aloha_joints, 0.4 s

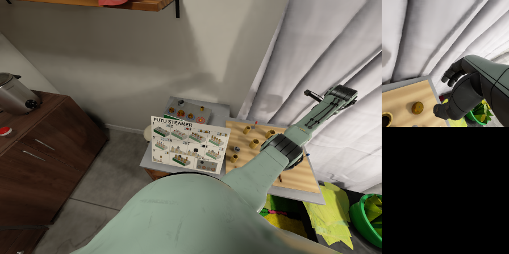R joints 58 63 46 -4 -73 8, 527 -686 1020, 1 0 -100, 41 -91 1, 59, tips 20 17 149, 31 94 150, 8 95 150, -13 48 80. Torso joints 594. Base. Camera 104 26 1568, 60 -6 -80, -7 -100 2
[1.012, 1.097, 0.810, -0.077, -1.278, 0.142, 0.51, 0.020, 0.017, 0.149, 0.031, 0.094, 0.150, 0.008, 0.095, 0.150, -0.013, 0.048, 0.080, 0.594, 0.000, 0.000, 0.000]

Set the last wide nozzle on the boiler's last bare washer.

[1.010, 1.097, 0.821, -0.077, -1.291, 0.143, 0.51, 0.020, 0.017, 0.149, 0.031, 0.095, 0.150, 0.008, 0.095, 0.150, -0.014, 0.049, 0.080, 0.552, 0.000, 0.000, 0.000]
